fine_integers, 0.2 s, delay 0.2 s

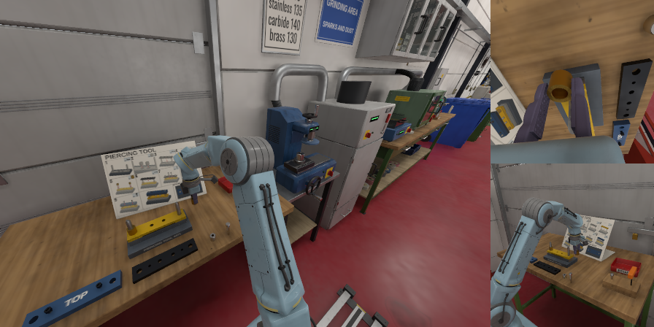R 585 9 114, 0 0 -100, -100 1 0, 27. Base. Camera 16 134 585, 73 -49 -48, -56 -83 0
58480,944,11372,-22124,22267,-69,2692,0,0,0

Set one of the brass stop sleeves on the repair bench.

58483,-395,4198,-22111,22278,-95,0,0,6,0
